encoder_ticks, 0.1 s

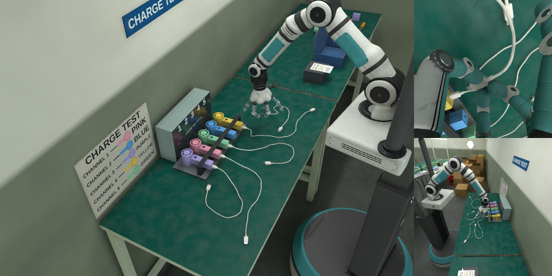R joints -5 42 103 0 42 -114, 554 40 102, -13 -1 -99, -47 88 6, 11, tips 0 -13 133, 89 -29 145, 8 11 132, -8 12 133, -100 -32 140. Torso joints 759. Base. Camera -248 1257 1218, 53 -54 -65, -75 -65 -7
1996,2527,3221,2051,2530,750,11,0,-13,133,89,-29,145,8,11,132,-8,12,133,-100,-32,140,759,0,0,2048

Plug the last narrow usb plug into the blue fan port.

1918,2535,3214,2053,2499,919,0,0,-5,127,89,-29,145,5,4,127,-6,5,129,-100,-32,140,759,0,0,2048
